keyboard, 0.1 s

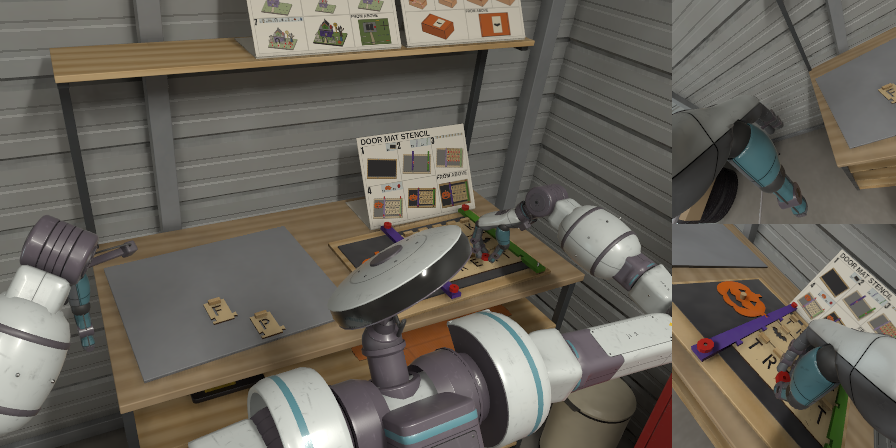R 486 933 1380, 0 100 1, -72 0 69, 13, tips 22 41 152, 30 77 155, 6 72 153. L -430 718 795, -1 100 0, 66 0 -75, 119, tips 21 14 152, 30 -130 154, 6 -130 154. Base. Camera 1021, 3 53 85, 100 -6 0

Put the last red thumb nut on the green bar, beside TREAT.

R> d24 w3 x13
